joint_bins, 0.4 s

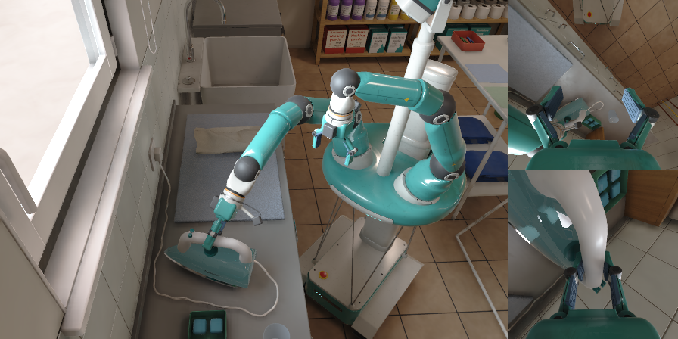R joints -6 54 52 -30 31 86, 805 -167 149, 73 6 -68, 63 35 70, 28. L joints -43 36 55 -15 103 41, 439 -33 324, 0 0 -100, 0 100 0, 96. Torso joints 516. Camera 1228 376 1080, -54 -48 -69, -67 74 1

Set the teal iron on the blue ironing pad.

148 68 214 163 95 78 0 128 128 128 128 128 128 255 128
